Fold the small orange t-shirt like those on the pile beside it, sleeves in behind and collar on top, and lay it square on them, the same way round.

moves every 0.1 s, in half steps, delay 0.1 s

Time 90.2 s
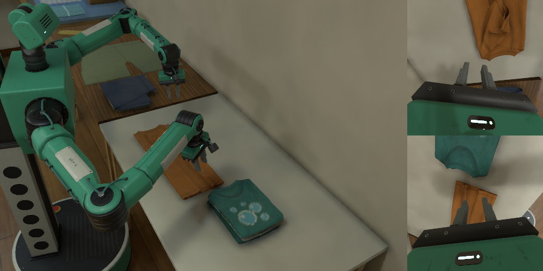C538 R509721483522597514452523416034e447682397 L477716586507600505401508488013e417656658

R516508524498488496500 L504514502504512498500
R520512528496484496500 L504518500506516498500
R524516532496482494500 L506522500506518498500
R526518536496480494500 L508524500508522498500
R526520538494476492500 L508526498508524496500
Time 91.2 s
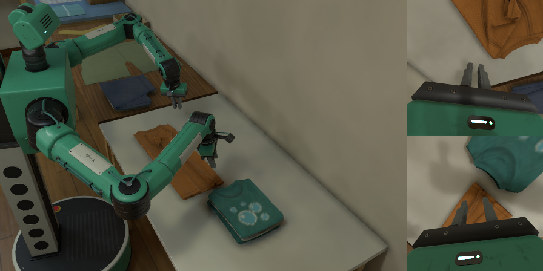C538 R522731500526595516489519402034e459686410 L481729585515598514404511527013e422661655

R516522526494476492500e518502524 L504526496508524496500
R514522524496476492500 L504528496508524496500
R512522522496476492500 L504528494508524498500
R508524520494476492500 L502528492508524498500
R508522518494476494500 L502526494508522496500
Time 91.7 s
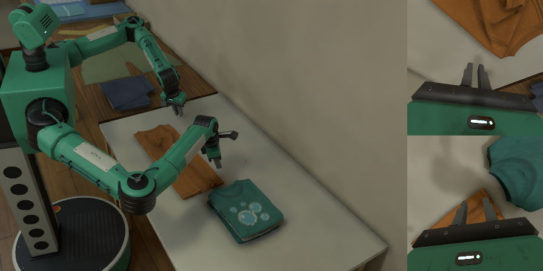C538 R527739507529594517516513402034e463688416 L483738583522596518415510552013e425663651

R506524514496476494500 L502526494508524496500
R504524512496476492500 L502526492508524496500
R502524510494476492500 L502526492508524496500
R500524508494476492500 L502528492508524496500
R498524506496480492500 L502528492508520496500e512504482
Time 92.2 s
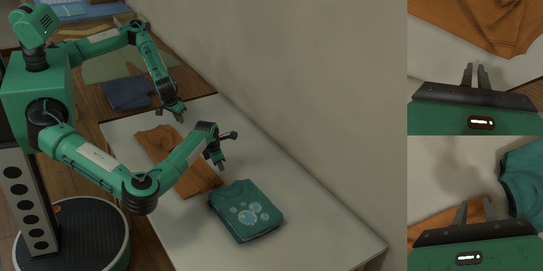C538 R529746510531593519537507407034e464690418 L484745581529594520428508569013e427666649

R496526502498484492500 L500528492508516496500e512504482
R494530498500488492500 L496530490508514496500e512512484
R490532498500490492500 L490534488508512496500e514520482
R488532500500492492500 L486532488510512496500
R488528498500492490500 L484530486510512496500
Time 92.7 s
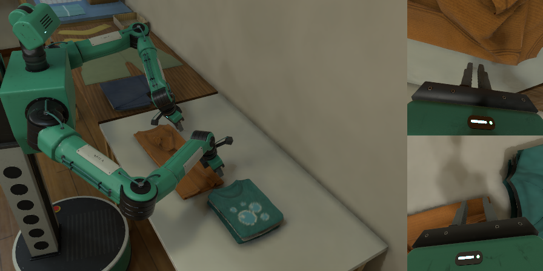C538 R527754510535591523549503413034e462694416 L484754578535591523439504579013e430668645

R486522496500492490500 L484522486508510496500
R484512498502492492500 L482512486506510498500
R484506498 L480508486504506498500
R486502496500498498500 L478506486
R486500494 L476504486
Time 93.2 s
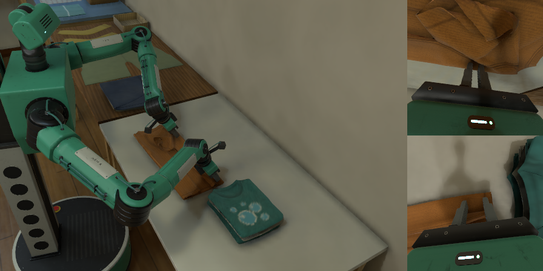C538 R524760509539588526555500416034e459696412 L479760573540588526446500584013e433671640

R486500494 L474502486
R484500494 L472500484
R484500492 L470500484
R484498490 L470500486
R484498492 L470500486
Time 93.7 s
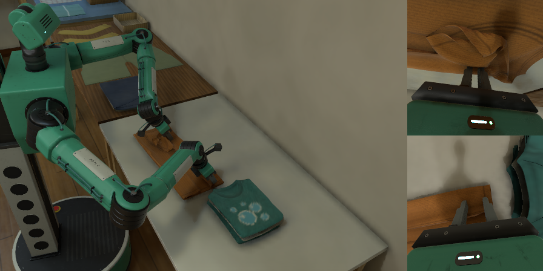C538 R521760507540588526555500416034e457696410 L472760569540588526446500584013e434672638

R484498492 L470500484
R484500492 L468500484
R484500492 L468500482
R484498492 L466500480
R484498492 L464500480e508502482
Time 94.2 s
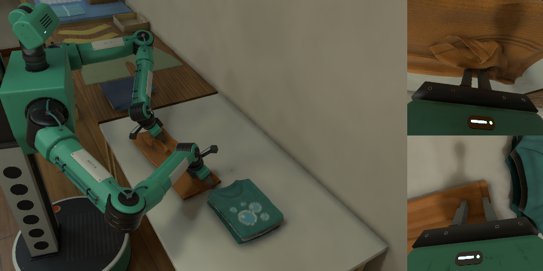C538 R517760504540588526555500416034e454696407 L464761564540588526446500584013e436673635

R482498492e494496492 L464500480e510500480
R484496492 L464500480
R484496492 L466500482
R482500492 L468502484
R484498492 L472500484
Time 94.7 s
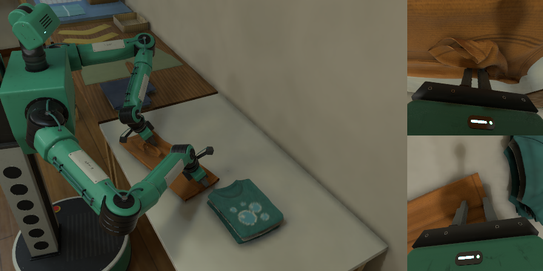C538 R513760501540588526555500416034e452695404 L455761558540588526446500584013e438674629

R486498494 L476500486
R486498494 L482498490500500502500
R486490496498500504500 L486490494498500504500
R488482496496500506500 L488482496496500504500
R488472496496500506500 L490472496496500506500
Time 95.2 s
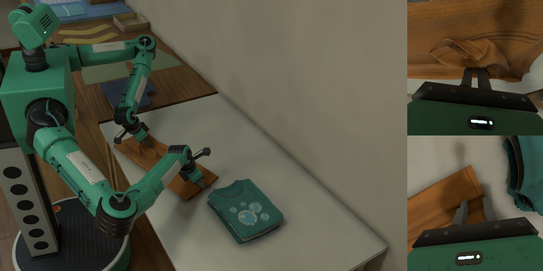C538 R509759499537589524555500416034e450693402 L450759554538589524446500584013e439675627

R488466496496500506500 L490464498496500506500
R490464494496500506500 L494460498496500506500
R492464494496500506500 L496462502494500508500
R492462492496500506500 L502460506492500510500
R492462492496500506500 L506460514492500512500
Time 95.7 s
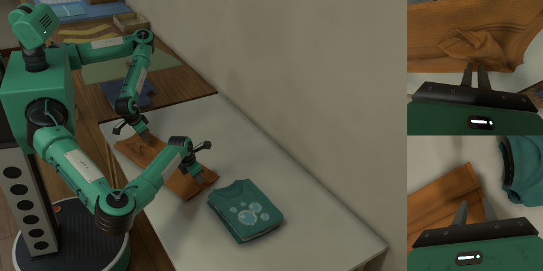C538 R507749497532592521555500416034e450690401 L449749554531593520446500584013e437669632

R492458490496500506500 L512456520492500512500
R492456488496500506500 L518454526492500512500
R494454486494500506500 L524450532494500512500
R494452484494500506500 L528448536494500512500
R496448482496500506500 L531446544492500512500
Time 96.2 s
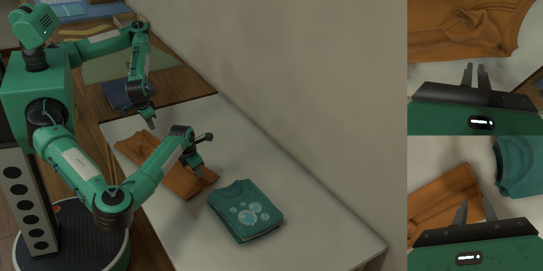C538 R506737493527595517555500416034e449685400 L455736562519597513446499584013e429663645

R496446480496500506500 L535444548492500510500
R496448482496500506500 L537444548492500510500e468480538
R498452484496500506500 L535450546494500510500
R500458486 L532456540496500508500
R498466488498500504500 L526464534496500506500
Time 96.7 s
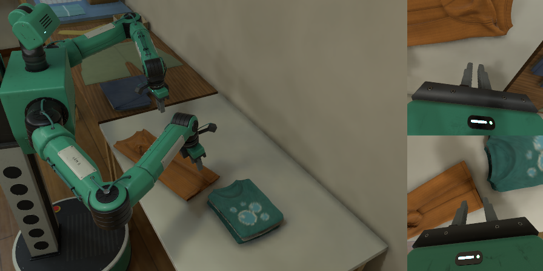C538 R506724488522597514555500416034e448681398 L466722574510599506446500584013e421659655

R498474492 L520472528
R498482494498500502500 L514480520498500502500
R498488498 L504490510
R498494500 L500496504
hold
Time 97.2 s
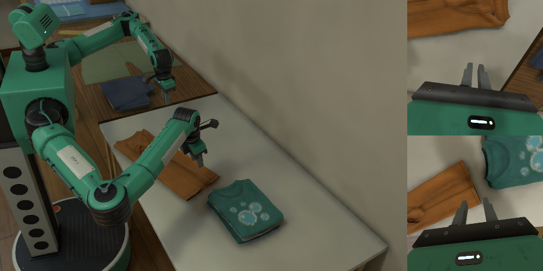C538 R506720486520597513555500416034e448680398 L469718579507600505446500584013e419659657

hold
E498500
E482496
E453490
E420483
E392477
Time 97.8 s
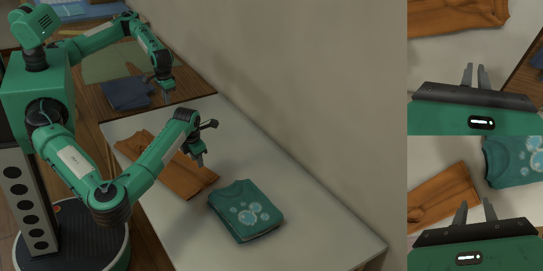C538 R506720486520597513555500416034e448680398 L469718579507600505446500584013e419658657

E377474
E380474
E398478
E431485
hold
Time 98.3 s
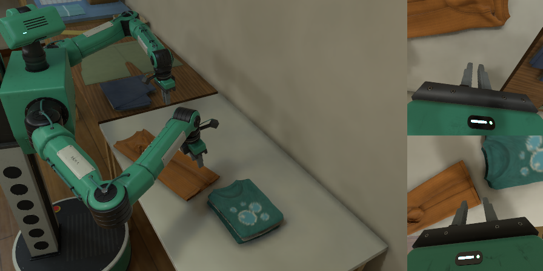C538 R506720486520597513555500416034e448680398 L469718579507600505446500584013e419658657

hold
hold
hold
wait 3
E509501
E532504
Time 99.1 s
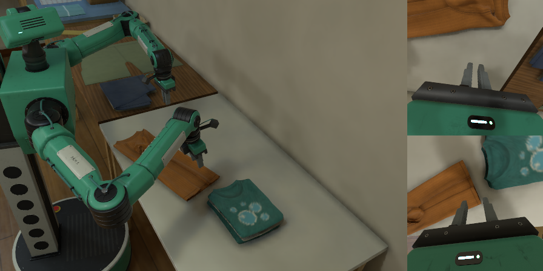C538 R506720486520597513555500416034e448680398 L469718579507600505446500584013e419658657

E565507
E597511
E621513
E632515
E628514
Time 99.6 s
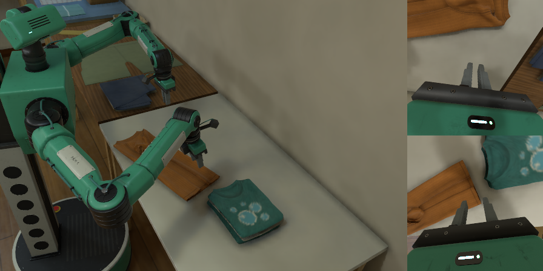C538 R506720486520597513555500416034e448680398 L469718579507600505446500584013e419658657

E609512
E578509
hold
hold
hold
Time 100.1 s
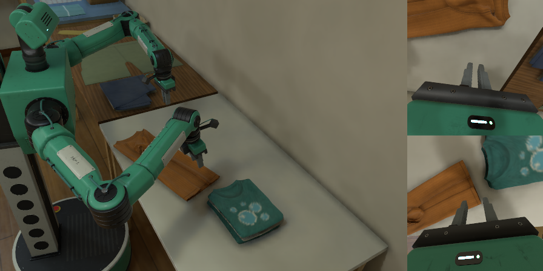C538 R506720486520597513555500416034e448680398 L469718579507600505446500584013e419658657

hold
hold
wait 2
B500498501
B499490506
B497477513
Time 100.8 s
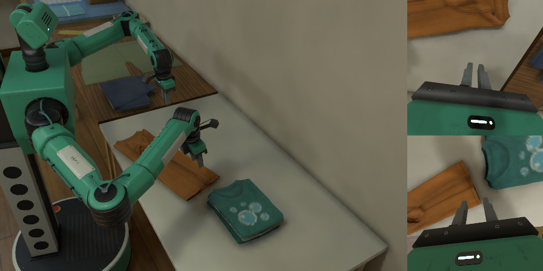C538 R506720486520597513555500416034e448680398 L469718579507600505446500584013e419658657

B496464520
B496454526
B495446531
B495442534
B495440534
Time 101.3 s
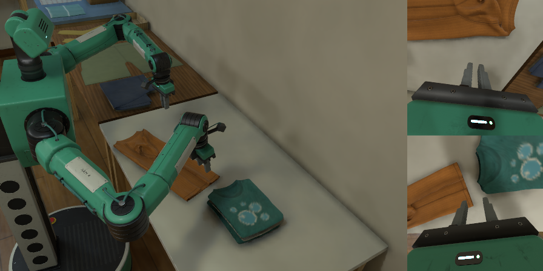C538 R513720479519597515562500421034e463680386 L469718568507600505439500579013e412658642

B495441533
B495446531
B495455527
B496465520
B498477513
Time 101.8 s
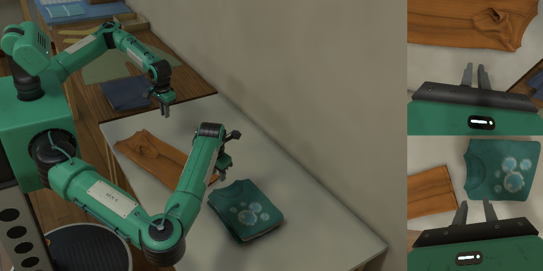C538 R525721469517597517571500429034e486680372 L470718552506600507430500571013e404658620

B499490506
hold
hold
hold
hold
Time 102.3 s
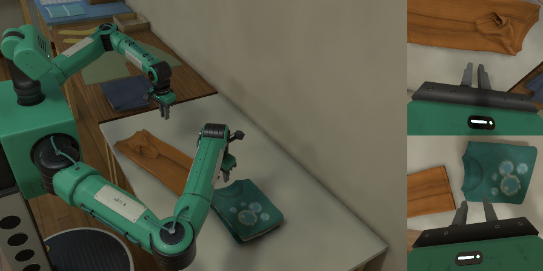C538 R526720469517597517572500431034e491680370 L470718551506600506428500569013e403658615

hold
hold
hold
R492498503 L503500497500500500522
R486498503 L513500490
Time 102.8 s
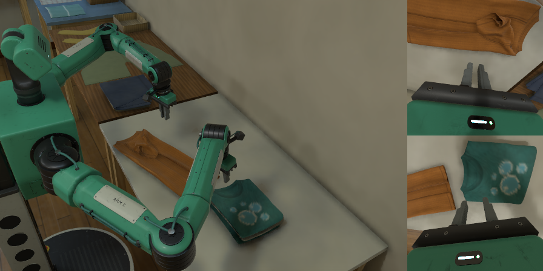C538 R527720468517597517572500431034e491680370 L470718550506600506428500569013e403658615

R481498505 L524502483
R476500508 L531504480497500501500
R468502511 L538506474
R463504511500498500500 L546508471498498499500
R461506513 L552512465498498499500
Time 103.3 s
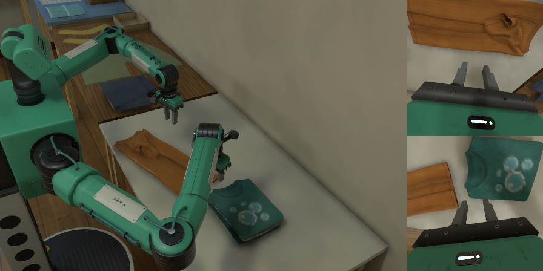C538 R521721470517597517572500431034e491680370 L478719545505600505428500569035e410660610

R458508514 L556516462497498501500e551510451
R459512516 L553520463
R462516515500498500500 L551520464497500501500
R464516514 L548522465
R466518515 L545524466498498499500
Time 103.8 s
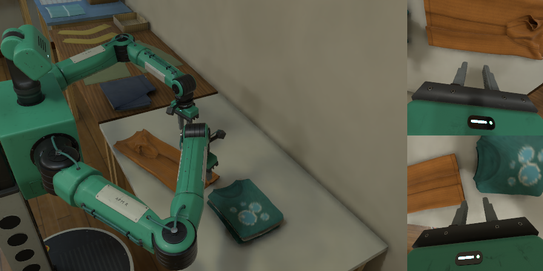C538 R511724474517597518573500432034e492681371 L493724535503600503427500568035e423663597

R468520515 L543528467498498499500
R472522517 L541528467497500501500
R474524516500498500500 L538528470497500501500e532520452
R479524515 L536530469497498501500e530516450
R482526514 L531532469e527522453
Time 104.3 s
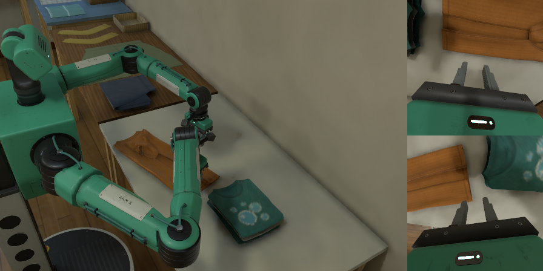C538 R503732478516597518574500433034e494684375 L507733525501600501426500568035e435670581

R485528516 L529532470498498499500
R489528517 L525532473
R491530518 L523534475500500500500
R492540516500498500500 L523538475
R493546512 L520544476
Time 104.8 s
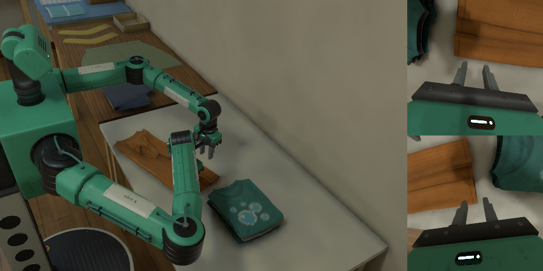C538 R500741483516597518574500433034e497689380 L515743516500600500426500567035e440678570

R493548512 L517544479
R495548513e505516515 L512542481
R496542509 L508534486
R495534507 L506528490
R496524505 L503520493
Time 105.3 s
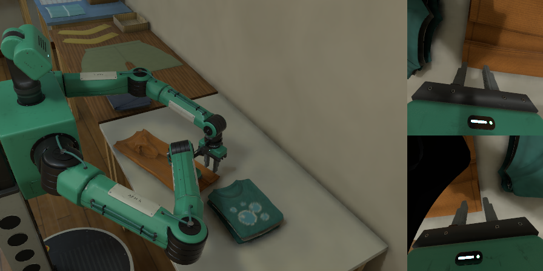C538 R499753485516597518575500433034e497693383 L520754511500600500426500567035e443684563

R496514505 L500514494
R497506503 L499506497
hold
hold
R498500499 L497498501
R493510502 L496508500
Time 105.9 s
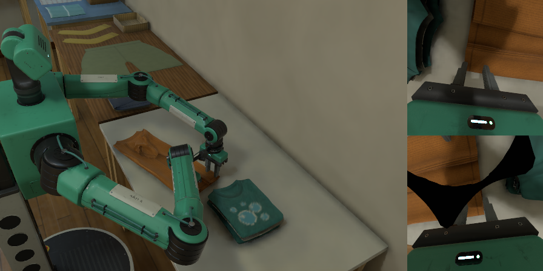C538 R499757486516597518575500433034e497695384 L521758510500600500426500567035e443687560

R488520502 L494514500
R488520502 L494512500
R492516503 L494506500
R494512504
R497506503
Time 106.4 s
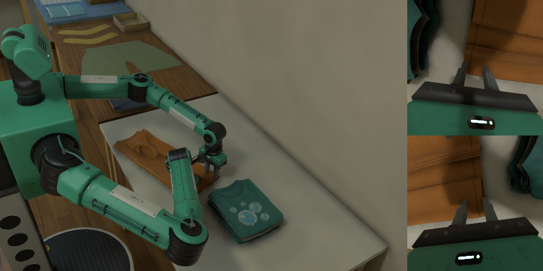C538 R497762486516597518575500433034e497697384 L520761510500600500426500567035e443688561

R497506501
L497500501
L497502501
R497504501
hold
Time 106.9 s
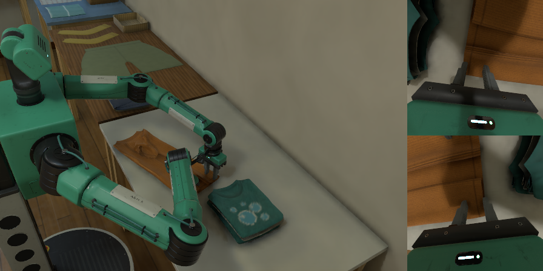C538 R497762487516597518575500433034e497697385 L520761510500600500426500567035e443689561

L497500501
hold
L497500501
L497500501
hold
hold
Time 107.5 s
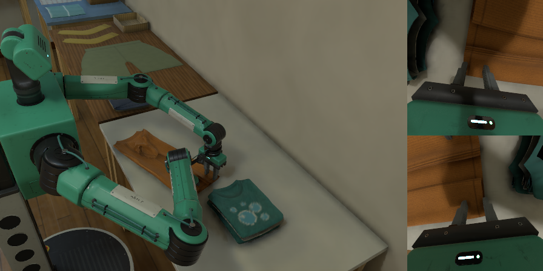C538 R497762487516597518575500433034e497697385 L520762510500600500426500567035e443689561

hold
L497500501
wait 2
L497500501
hold
L497502501
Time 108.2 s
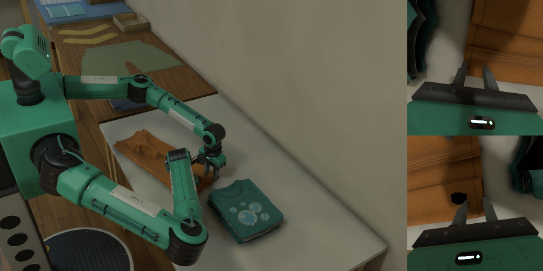C538 R497762487516597518575500433034e497697385 L520762510500600500426500567035e443689561

hold
hold
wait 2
L498500499
L498502499
hold
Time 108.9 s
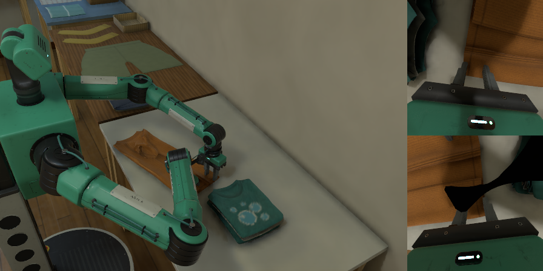C538 R497762487516597518575500433034e497697385 L520763510500600500426500567035e443690560

L497500501
hold
L497502501
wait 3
R497504501500500500496 L497502501500500500496
hold
L497502501500500500497
hold
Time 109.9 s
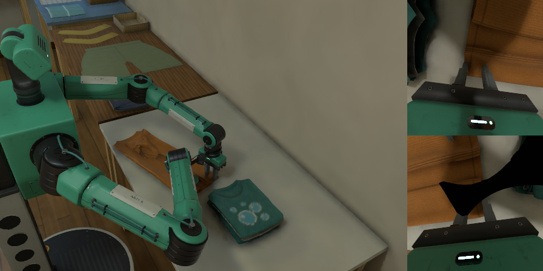C538 R497762487516597518575500433030e497697385 L520763510501600500426500567028e443690560

R497506501500500500496 L497502501499500502497
L497504501
R497506501500500500495 L497504501500500500497
L497502501
R498504499500500500496 L497502501500500500496
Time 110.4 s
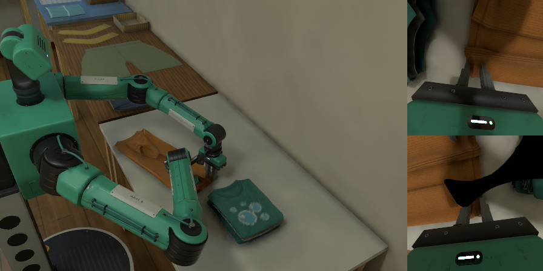C538 R497762487517597518575500433022e497697385 L520763510500600500426500567023e443690560

R498506499
R498506499500500500496 L497504501500500500495
hold
R497506501499500502495 L497502501500500500496
hold
